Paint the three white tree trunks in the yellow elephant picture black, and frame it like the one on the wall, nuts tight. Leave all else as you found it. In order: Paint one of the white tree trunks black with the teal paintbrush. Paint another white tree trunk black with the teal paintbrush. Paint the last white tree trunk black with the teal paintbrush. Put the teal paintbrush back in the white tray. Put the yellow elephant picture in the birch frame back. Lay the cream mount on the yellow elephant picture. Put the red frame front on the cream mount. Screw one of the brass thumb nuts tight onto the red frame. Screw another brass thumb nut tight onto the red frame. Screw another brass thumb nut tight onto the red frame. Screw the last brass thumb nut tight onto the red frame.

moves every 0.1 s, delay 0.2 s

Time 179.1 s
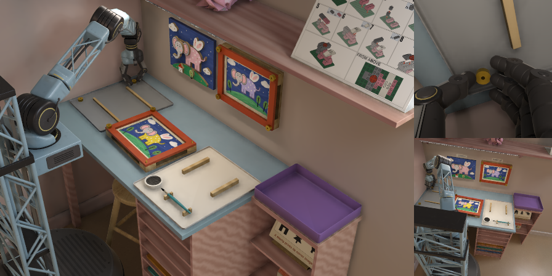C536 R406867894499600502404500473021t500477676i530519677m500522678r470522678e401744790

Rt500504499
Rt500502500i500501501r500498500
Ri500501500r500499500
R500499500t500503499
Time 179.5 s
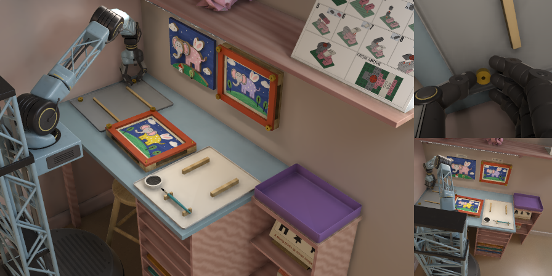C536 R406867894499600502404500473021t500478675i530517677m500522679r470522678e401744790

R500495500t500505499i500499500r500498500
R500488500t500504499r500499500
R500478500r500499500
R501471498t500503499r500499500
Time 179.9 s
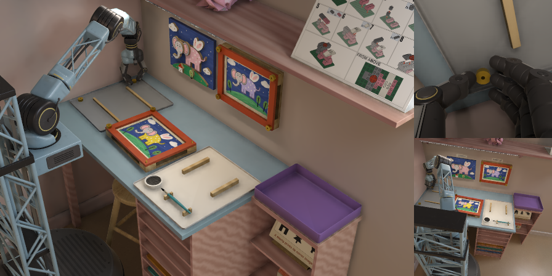C536 R406866894499600502404500473021t500478676i530518677m500521679r470521678e401744790

R505468492t500502499i500501500
R510469482t500503499
R517477470i500500499
R522488460t500504499i500499500r500499500
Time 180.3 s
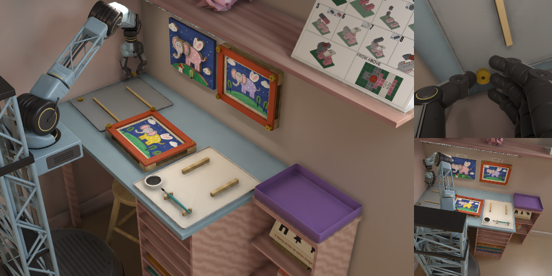C536 R408854891499600502404500473021t500477676i530518678m500521679r470520678e401737787

R525496455499501501500
R525498453
R525499453t500504499m500494498
R526499453
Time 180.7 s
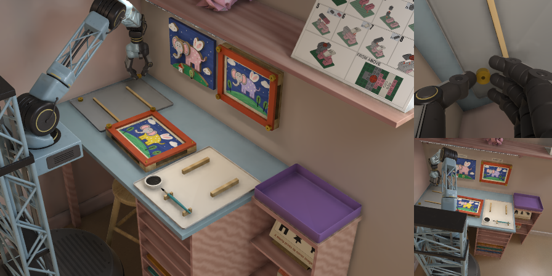C536 R418849874499600502403500474021t500478676i530517678m500522679r470519678e407724775

R526500453499501500500
R526500453t500505498
R526499453t500503499m500495498
R526499453499501500500i500501500r500501500
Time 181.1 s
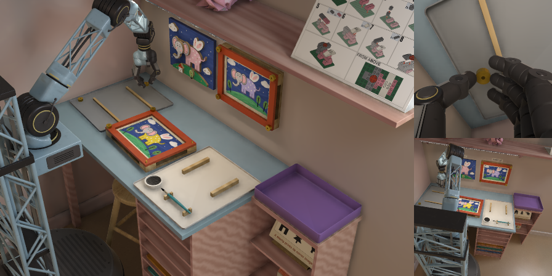C536 R429849854499600502403500475020t500478676i530517678m500521679r470519678e414715761

R526499453t500502499
R525500453
R526500452
R526500452500501500500
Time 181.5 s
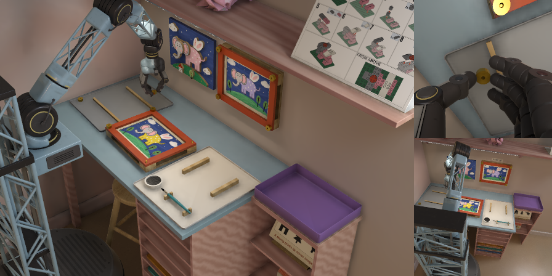C536 R441849834499600501403500476021t500477676i530518678m500521678r470520678e419708748

R526499453e504488473
R525499453499501500500e504489474
R525499453e505491472
R526500452
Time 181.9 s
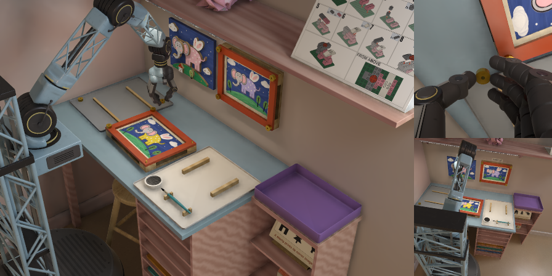C536 R453849814499600501403500477021t500477676i530518678m500521678r470520678e422703735

R526500453499501500500
R526500453
R526500453
R526499452
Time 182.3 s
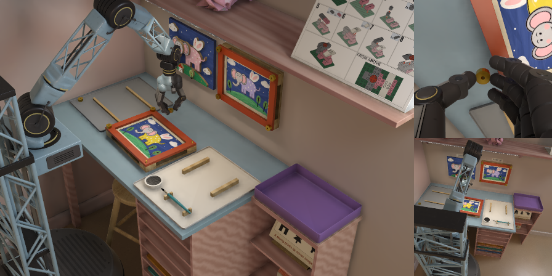C536 R464849794500600500402500478021t500477676i530518678m500521678r470520678e425699723

R526499452500501500500
R526500453
R526500453499501499500
R525500453
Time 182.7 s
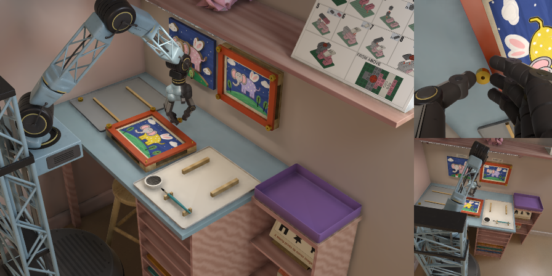C536 R476849773499600501402500479021t500477676i530518678m500521678r470520678e427698710

R525499453
R524500456500501500500
R515500473
R505500491
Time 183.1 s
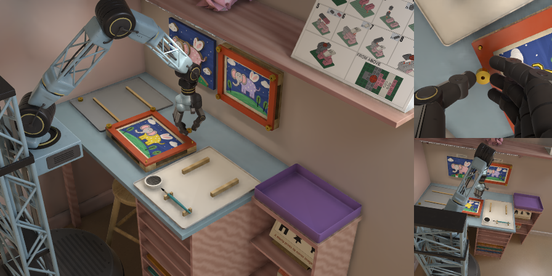C536 R488849753500600500402500479021t500477676i530518678m500521678r470520678e429697698

hold
hold
R500503498
R499507496
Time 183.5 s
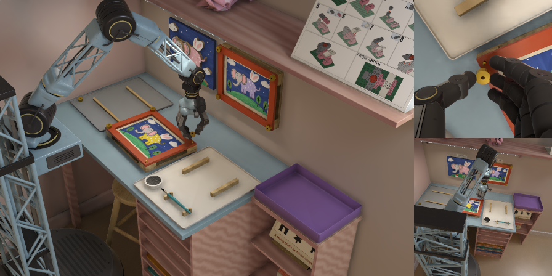C536 R490849749500600500402500480021t500477676i530518678m500521678r470520678e430698694

R499509495
R499509495
R500507497
R500505499
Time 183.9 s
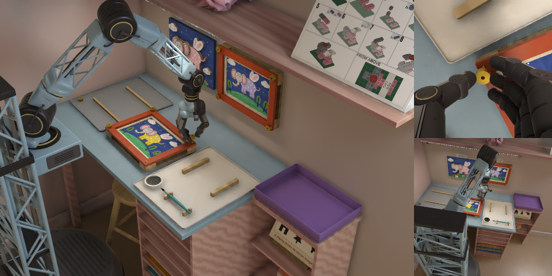C536 R490852747500600500402500480021t500477676i530518678m500521678r470520678e431699694

R500505500
R499505500
R500505500
R500504500
